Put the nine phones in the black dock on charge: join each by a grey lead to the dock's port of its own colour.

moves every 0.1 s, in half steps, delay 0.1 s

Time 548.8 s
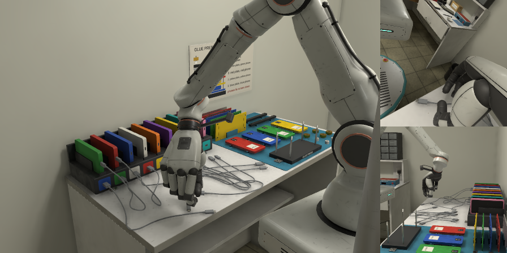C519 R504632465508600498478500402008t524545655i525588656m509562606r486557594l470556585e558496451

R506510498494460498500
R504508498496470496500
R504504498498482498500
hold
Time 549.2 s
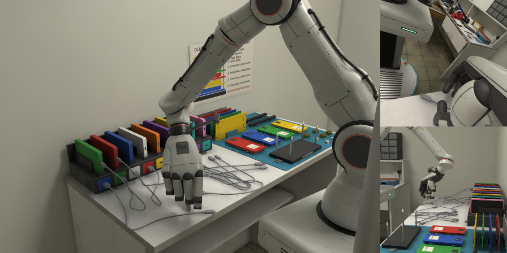C519 R504634465511599497506497400008t524545655i525588656m509562606r486557594l470556585e551501453

R502498500500498500500
R502498500
hold
hold
R510504499
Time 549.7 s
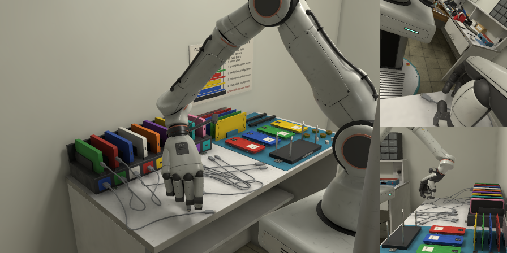C519 R504634465511599497508496400008t524545655i525588656m509562606r486557594l470556585e550502453

R534520503500502500500
R548534506
R532532505
R512524501
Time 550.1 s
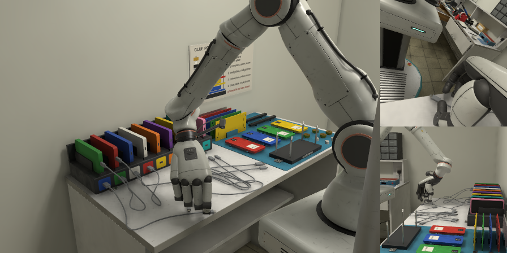C519 R511640465511599497507496400008t524545655i525588656m509562606r486557594l470556585e551502455

R502516498
R502512498
R502508500
R502504500
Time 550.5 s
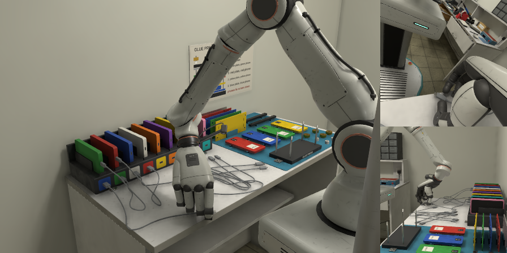C519 R511643465511599497507496400008t524546654i525588656m509562606r486557594l470556585e549504456

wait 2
R502504498t500503501i500496500
R500504498500498500500t500504501i500495500
R500504496
Rt500503501i501495501
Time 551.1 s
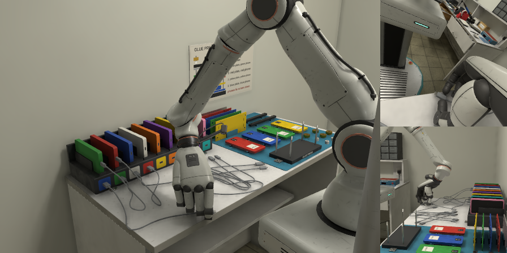C519 R511643466511599498508497400004t525548654i525585656m509562605r486557594l470556585e549504456

hold
Ri500495500
R502502498t500499500i500499499
Rt500501499i500498498m500500498r500500498l500500499
Rt500503498i501496498m500499495r500500496l500500496
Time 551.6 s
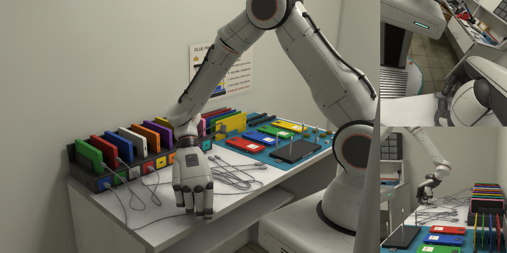C519 R511643465511599498508497400000t525550654i526580657m509562605r486557594l470556585e549504456

R502502500t500504499r500500496l501500496
Rt500505499i501495499m500500495r500500496l501501496
Rm500500495r500500496l501501496
Rr500500496
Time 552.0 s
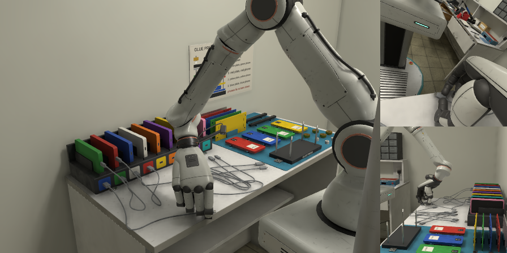C519 R511644465511599498508497400000t525551653i526579656m509561600r486557590l470556580e549504456

Rt501509497i501491496m500500496r500501496l500501497
R502498498500498502500t502518491i503483490m500501496r499501497l500501497
R502494500t504527485i505475483r499501497l500501497
R500488502m500501497r499501497l500501497
